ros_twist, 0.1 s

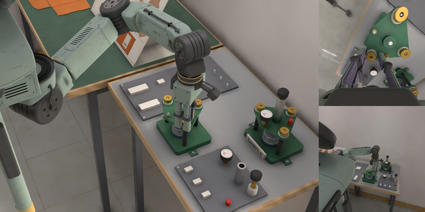R 574 -214 119, 0 0 -100, 87 49 0, 33. Base. Camera 64 -927 1005, 37 62 -69, 86 -50 1

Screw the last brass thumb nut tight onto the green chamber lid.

twist: {linear: {x: -0.003, y: 0.004, z: 0.000}, angular: {x: 0.01, y: 0.00, z: 2.02}}
gripper: {position: 0.033}
cmd_vel: {linear: {x: 0.000, y: 0.000}, angular: {z: 0.00}}
